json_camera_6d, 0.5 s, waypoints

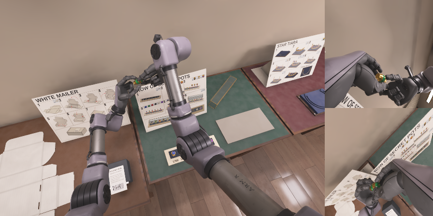R -91 -123 644, -86 42 28, 32 2 95, 12, tips 15 34 124, 22 61 125, 5 60 125, -12 43 56, -28 40 51. L -117 -110 651, 86 -45 -24, 43 89 -13, 28, tips 15 -25 124, 22 -69 125, 5 -68 125, -11 -40 66, -27 -38 59. Base. Head -17 60. Camera 877, 0 -50 -87
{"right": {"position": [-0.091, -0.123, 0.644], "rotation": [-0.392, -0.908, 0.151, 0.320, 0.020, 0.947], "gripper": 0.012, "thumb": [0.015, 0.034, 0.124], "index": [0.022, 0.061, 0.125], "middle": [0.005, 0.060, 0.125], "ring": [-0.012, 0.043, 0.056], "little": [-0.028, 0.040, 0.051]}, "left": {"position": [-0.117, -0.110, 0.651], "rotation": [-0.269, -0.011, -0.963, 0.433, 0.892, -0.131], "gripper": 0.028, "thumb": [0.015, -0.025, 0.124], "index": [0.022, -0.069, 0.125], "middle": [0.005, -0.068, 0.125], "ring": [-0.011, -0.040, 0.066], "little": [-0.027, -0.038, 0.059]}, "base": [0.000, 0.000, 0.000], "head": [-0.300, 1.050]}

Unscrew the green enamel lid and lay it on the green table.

{"right": {"position": [-0.091, -0.124, 0.643], "rotation": [-0.454, -0.881, 0.136, 0.305, -0.011, 0.952], "gripper": 0.000, "thumb": [0.017, 0.046, 0.120], "index": [0.021, 0.052, 0.122], "middle": [0.005, 0.056, 0.123], "ring": [-0.012, 0.042, 0.056], "little": [-0.027, 0.040, 0.051]}, "left": {"position": [-0.116, -0.112, 0.652], "rotation": [-0.287, -0.034, -0.957, 0.426, 0.891, -0.159], "gripper": 0.015, "thumb": [0.015, -0.032, 0.124], "index": [0.022, -0.061, 0.125], "middle": [0.005, -0.061, 0.125], "ring": [-0.011, -0.040, 0.066], "little": [-0.027, -0.038, 0.059]}, "base": [0.000, 0.000, 0.000], "head": [-0.300, 1.051]}
